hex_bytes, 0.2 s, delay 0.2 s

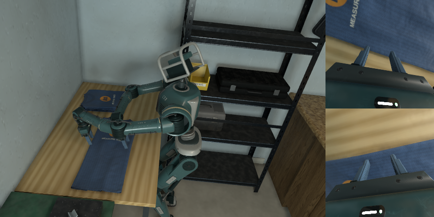R -124 1151 1294, 30 95 -1, -6 1 -100, 59. L -351 1138 1289, 28 96 0, 7 -2 -100, 56. Base. Camera 2025, 5 55 83, 100 -9 0

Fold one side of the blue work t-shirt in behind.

7C38058D28008008007777B27EC8F97F480282B7DE800800800
